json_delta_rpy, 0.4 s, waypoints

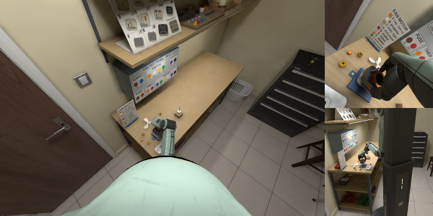R 584 77 93, 16 -13 -98, 61 79 0, 32, tips 20 21 149, 20 92 150, 8 53 85, -13 49 75. Base. Head 5 52. Camera 105 7 978, 61 5 -79, 9 -100 0

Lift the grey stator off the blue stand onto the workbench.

{"arm": {"position": {"x": 0.0, "y": 0.3, "z": 48.1}, "grip": 0.15, "thumb": {"thumb_x": 1.9, "thumb_y": 25.6, "thumb_z": -5.9}, "index": {"index_x": 4.1, "index_y": -26.9, "index_z": -5.9}, "middle": {"middle_x": 0.0, "middle_y": 0.0, "middle_z": -5.4}, "ring": {"ring_x": 0.0, "ring_y": 1.1, "ring_z": -5.1}}, "head": {"pan": 0.1, "tilt": 0.0}}
